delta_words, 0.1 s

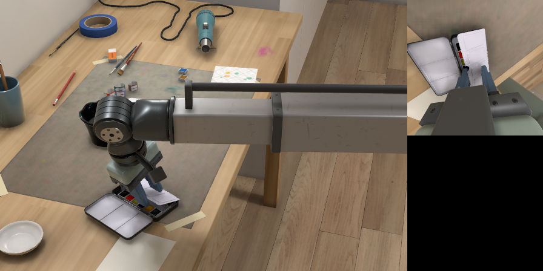R -117 843 1006, 20 95 24, 61 -31 73, 30. Camera 1634, -1 58 82, 100 1 0

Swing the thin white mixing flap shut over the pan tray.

R left 5 down 1 near 7 tipaway 2 tipright 1
